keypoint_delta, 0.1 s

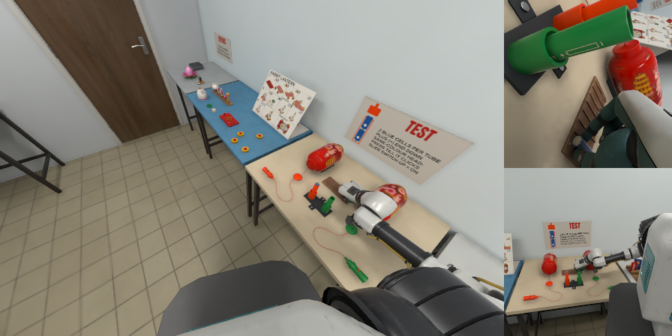R 434 670 404, 43 86 26, -53 0 85, 2, tips 15 34 124, 16 58 125, 7 44 70, -9 40 62, -21 40 56. Base. Camera 691, 0 75 66, 100 0 0

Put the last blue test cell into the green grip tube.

R500494501496501502500501494t501511497i502491497m500500497r500500497l500500498
